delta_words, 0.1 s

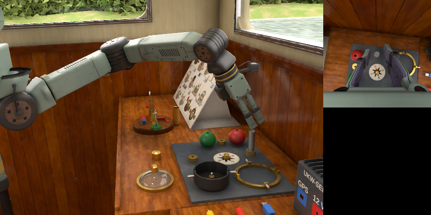R 242 319 835, 49 86 12, 23 0 -97, 33. Base. Camera 1266, -1 32 95, 100 4 0

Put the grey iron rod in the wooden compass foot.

R left 1 down 25 tipright 1 B500500500
